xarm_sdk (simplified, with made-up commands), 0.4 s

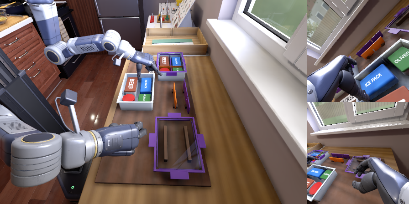R 440 -191 147, 0 71 -71, 100 0 0, 20, tips 15 29 125, 23 64 125, 6 64 125, -10 40 66, -22 39 60. L 479 165 87, 21 13 -97, -98 4 -20, 70, tips 15 12 123, 15 -102 125, 6 -43 74, -10 -40 66, -22 -39 60. Base. Camera 529 -445 513, -4 70 -71, 100 3 -3
right.set_servo_cartesian([439.7, -190.9, 146.6, -179.9, -45.1, 89.8])
right.set_gripper_position(175)
right.move_thumb(14.8, 29.4, 124.6)
right.move_index(23.5, 64.2, 125.1)
right.move_middle(6.1, 64.2, 125.2)
right.move_ring(-9.8, 39.8, 66.2)
right.move_little(-21.7, 39.2, 59.9)
left.set_servo_cartesian([479.4, 165.1, 87.1, -168.1, 7.9, -90.4])
left.set_gripper_position(618)
left.move_thumb(14.8, 12.2, 122.9)
left.move_index(15.0, -101.9, 124.9)
left.move_middle(6.2, -43.4, 73.7)
left.move_ring(-9.9, -40.3, 66.1)
left.move_little(-21.6, -39.3, 59.6)
base.move(0.0, 0.0, 0.0)

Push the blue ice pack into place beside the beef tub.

right.set_servo_cartesian([440.1, -190.8, 146.3, -179.9, -45.1, 89.8])
right.move_thumb(14.5, 29.5, 124.1)
right.move_index(23.6, 64.6, 125.2)
right.move_middle(6.0, 64.4, 125.3)
right.move_ring(-9.9, 39.8, 66.5)
right.move_little(-21.5, 39.2, 60.0)
left.set_servo_cartesian([478.9, 164.2, 83.3, -168.2, 7.9, -90.5])
left.set_gripper_position(624)
left.move_thumb(14.8, 12.2, 123.4)
left.move_index(15.1, -104.8, 123.9)
left.move_middle(6.1, -43.2, 73.4)
left.move_ring(-9.9, -40.3, 65.4)
left.move_little(-21.4, -39.4, 59.7)
base.move(0.1, 0.0, 0.0)
